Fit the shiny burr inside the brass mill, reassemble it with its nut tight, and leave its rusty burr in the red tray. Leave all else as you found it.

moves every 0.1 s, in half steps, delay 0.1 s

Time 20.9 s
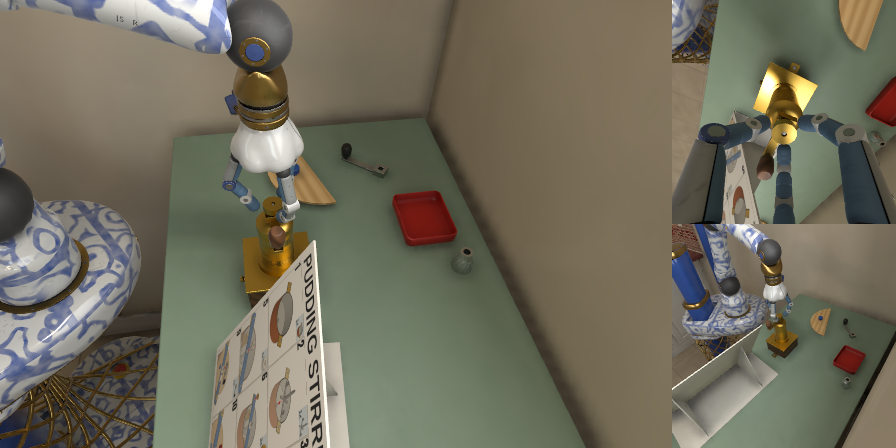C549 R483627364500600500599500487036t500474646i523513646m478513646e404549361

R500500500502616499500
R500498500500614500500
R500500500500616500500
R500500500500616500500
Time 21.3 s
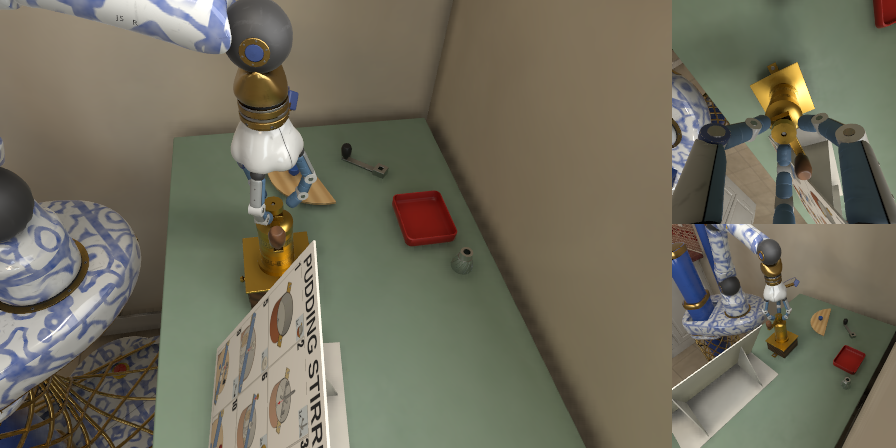C549 R483627364500600500546500411036t500474646i523513646m478513646e404549362

R499500498500618500500
R500500500500618500500
R500500500500618500500
R500498500500616500500
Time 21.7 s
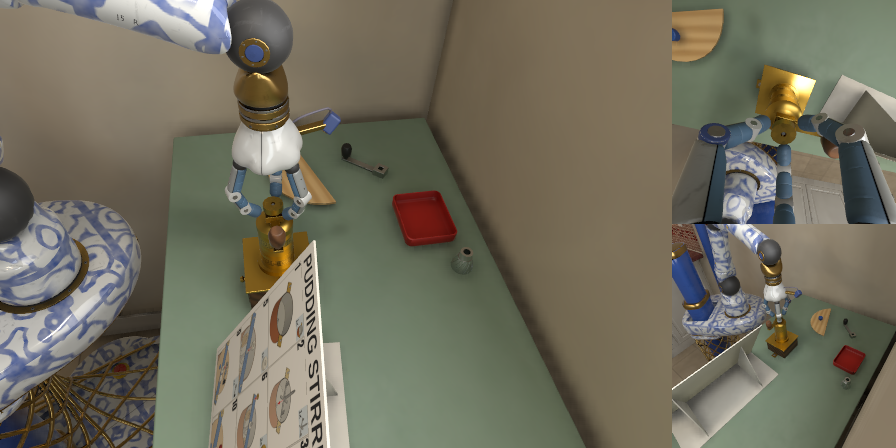C549 R483627364500600500472500404036t500474646i523513646m478513646e404549363

R500498500500616500500
R500500500500606500500t500504500i497498500m503498500
R500500500500584500500e498500494
R501500502500556500500t500504500i497498500
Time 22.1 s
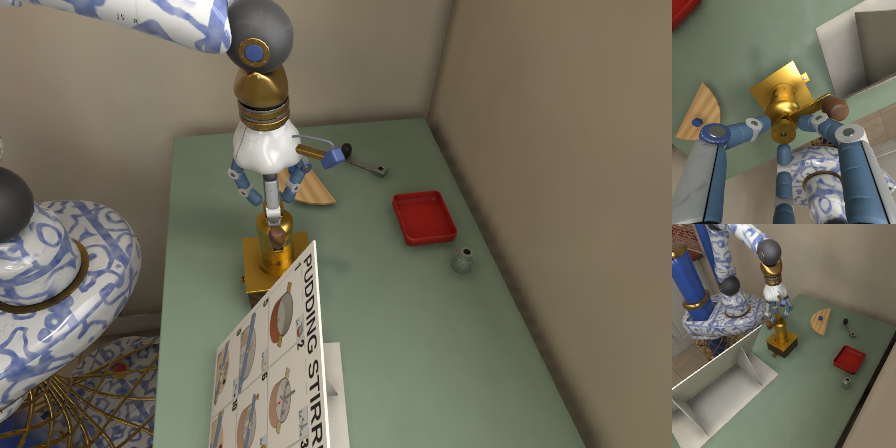C549 R483627364500600500412500453031t500477646i521512646m480512646e404549363

R500500500500528500500t500504500i496498500m503498500
Rt500504500m503498500
Rt500502500i496498500m503498500
R499500498500488500500t500499500i496498500m499500500
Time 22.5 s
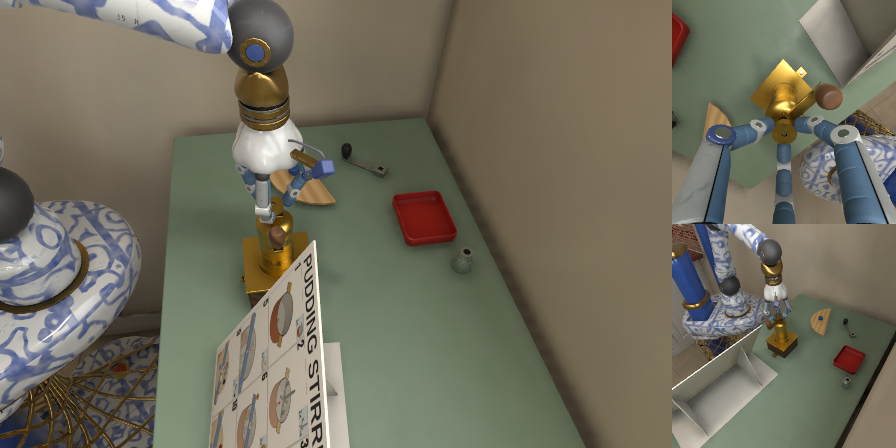C549 R483627364500600500409500459026t500479647i518511647m481510647e404549362

R499500498500464500500t500505498i495497498m505497498
R500500500500436500500t500511495i489493494m512494494
R500500500500408500500m514494494
R500500500500390500500t500511496i490492494m514494494
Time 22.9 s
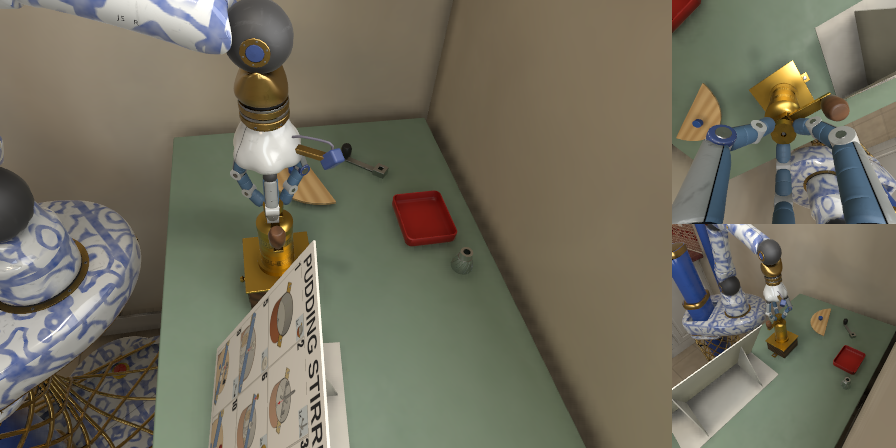C549 R483627364500600500443500418024t500480646i516511646m482510646e404549362

R500498500500384500500t500512495i489491493m515493493
R500498500500384500500t500513494i487489492m516491491
R500498500500382500500t500513494i486489491m517491491
R500498500500380500500
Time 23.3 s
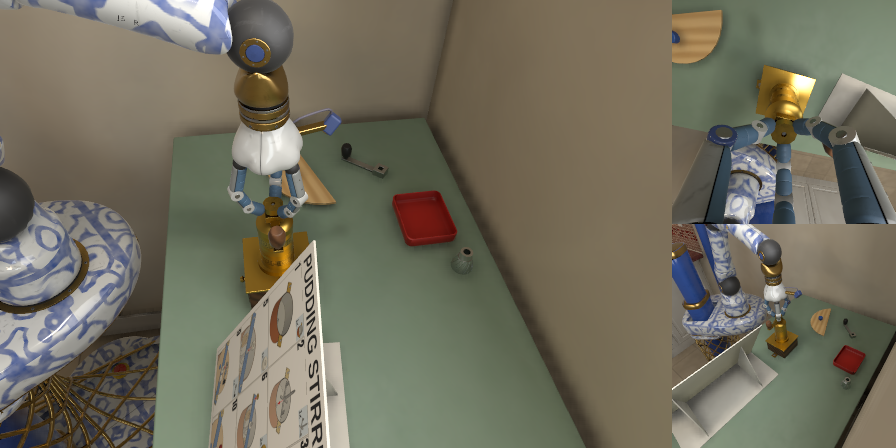C549 R483627364500600500514500401023t500481646i516511646m483510646e404549362

R500498500500382500500
R500498500500382500500
R500498500500382500500
R500498500500382500500
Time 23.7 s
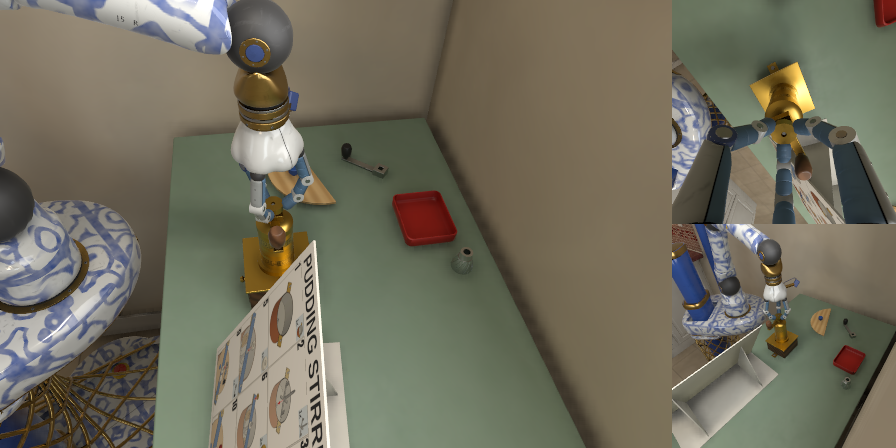C549 R483627364500600500584500446023t500481646i516511646m483510646e404549361

R500498500500382500500
R500498500500382500500
R498498501500382500500i487488492
R498498501500384500500
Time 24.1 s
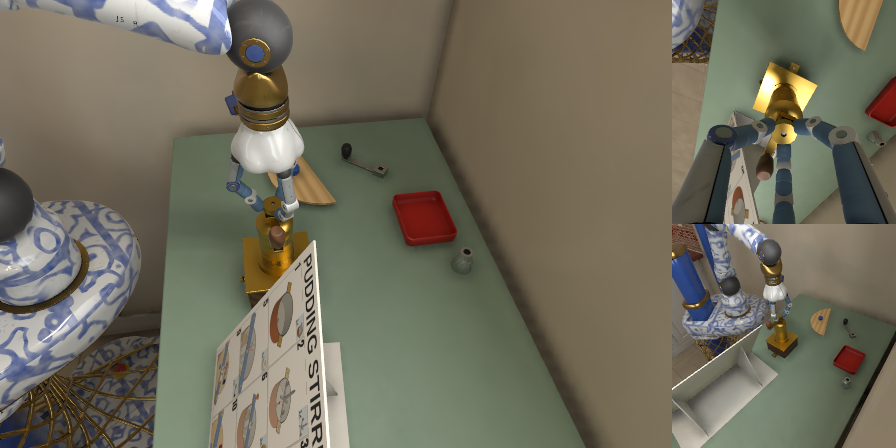C549 R483627364500600500596500529023t500481646i516511646m483510646e404549361

R500498500500382500500
R500498500500382500500
R498498501500382500500
R498498501500382500500
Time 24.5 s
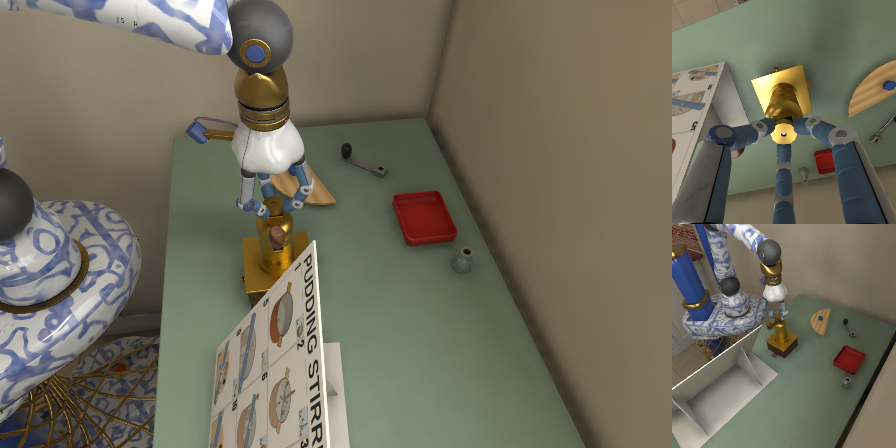C549 R483627364500600500539500592023t500481646i516510646m483510646e404549360

R499498498500382500500
R499498498499382498500e498500490
R499498498499382498500
R499498498500392500500
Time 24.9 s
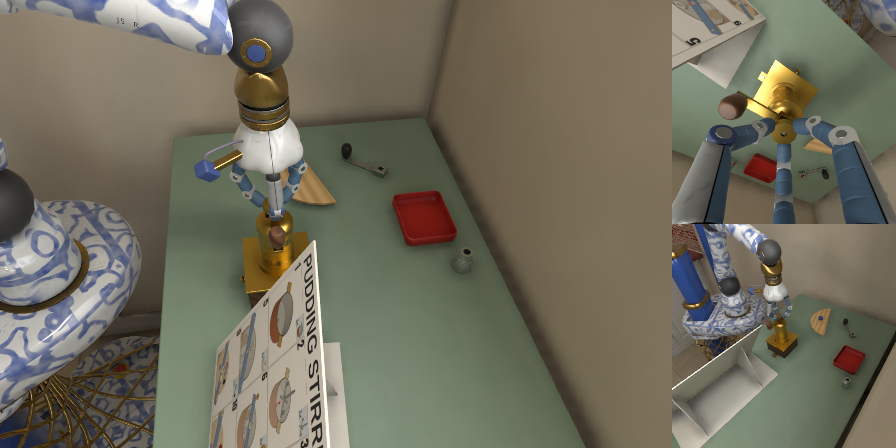C549 R483627364500600500447500585023t500481646i516510646m483510646e404549359

R500498500500414500500
R499498498500446500500t500508497i492493496m509494496
Rt500501500i499499500m501499500
R500498500500498500500t500499500i501500500m499501500
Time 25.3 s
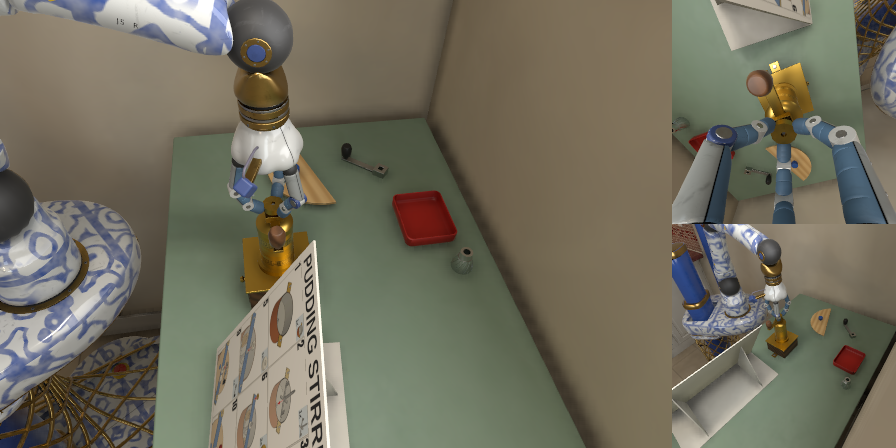C549 R483627364500600500422500563024t500480647i517511646m482510646e404549358

Rt500498500i502500500
Rt500498499i502501499m499501499
R500500500500502500500t500498499i502501499m498501499
Rt500497500i503501500m497502500
Rt500498500i502501500m498501500
